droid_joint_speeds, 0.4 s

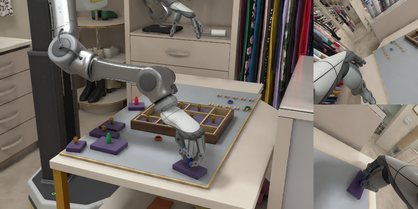R joints 13 41 4 69 29 -53 17, 596 -673 52, 0 0 -100, 90 -43 0, 10, tips 17 41 135, 26 65 135, 7 69 135, -11 43 72. L joints 33 35 -58 141 12 -110 76, 476 105 242, 0 0 -100, -100 0 0, 104, tips 9 10 133, 25 -112 135, 6 -113 135, -11 -113 131. Torso joints 785. Base. Camera 701 -1606 563, -19 92 -35, 98 20 0

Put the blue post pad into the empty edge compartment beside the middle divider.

[-0.05, 0.04, 0.04, 0.23, -0.01, -0.17, 0.08, 1.00, 0.000, 0.000, 0.000, 0.000, 0.000, 0.000, 0.000, 0.000, 0.000, 0.000, 0.000, 0.000, 0.00, 0.00, 0.00, 0.00, 0.00, 0.00, 0.00, 0.00, 0.000, 0.000, 0.000, 0.000, 0.000, 0.000, 0.000, 0.000, 0.000, 0.000, 0.000, 0.000, 0.000, 0.000, 0.000, 0.000]
